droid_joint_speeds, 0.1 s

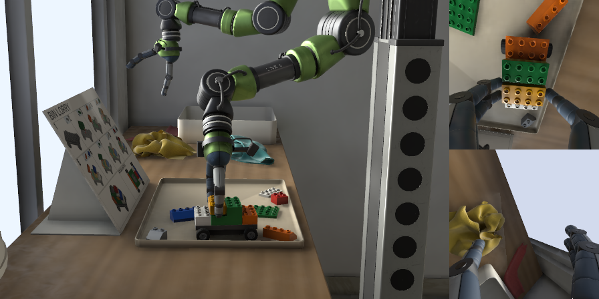R joints 18 17 83 6 -106 -4, 624 -368 254, 58 -5 -81, 78 -25 57, 126, tips 0 -75 146, 12 74 147, -12 74 147. L joints 25 -6 82 -40 -67 -96, 366 425 74, 0 -2 -100, -10 99 -2, 66, tips 0 41 144, 12 -41 146, -12 -41 146. Torso joints 815. Base. Camera 327 1616 453, 2 -98 -22, -100 -2 1

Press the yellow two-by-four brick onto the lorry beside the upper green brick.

[0.00, 0.00, 0.00, 0.00, 0.00, 0.00, 0.00, 0.000, 0.000, 0.000, 0.000, 0.000, 0.000, 0.000, 0.000, 0.000, 0.00, 0.00, -0.01, 0.00, 0.00, 0.00, 0.43, 0.000, 0.000, 0.000, 0.000, 0.000, 0.000, 0.000, 0.000, 0.000, 0.000, 0.000, 0.000, 0.00]
